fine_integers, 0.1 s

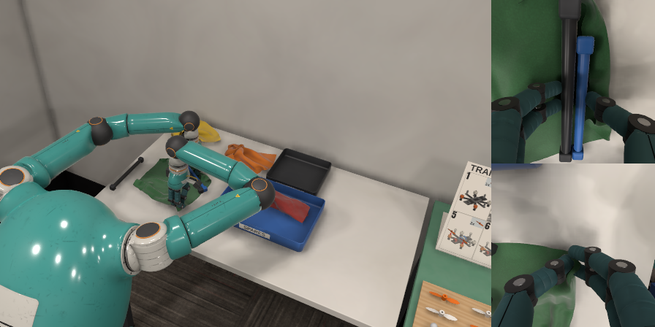R 417 -120 46, -1 0 -100, -100 2 1, 0, tips 0 -7 146, 12 3 147, -12 4 148. L 590 -62 18, 0 0 -100, 82 -58 0, 24, tips 0 22 146, 12 -20 147, -12 -20 147. Base. Camera -546 -745 1163, 71 29 -64, 42 -91 5
41696,-12031,4557,21896,-22436,-37,0,0,-674,14579,1151,299,14681,-1152,393,14778,59041,-6230,1759,27862,14407,13,2431,0,2182,14566,1151,-1968,14682,-1152,-1950,14684,0,0,0

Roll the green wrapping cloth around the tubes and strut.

41698,-12031,4556,21893,-22437,-40,0,0,2071,12898,1151,-1780,13540,-1152,-2009,13476,59115,-6163,2259,27869,14408,7,931,0,1290,14292,1152,-1319,14513,-1151,-1296,14514,1,-16,0
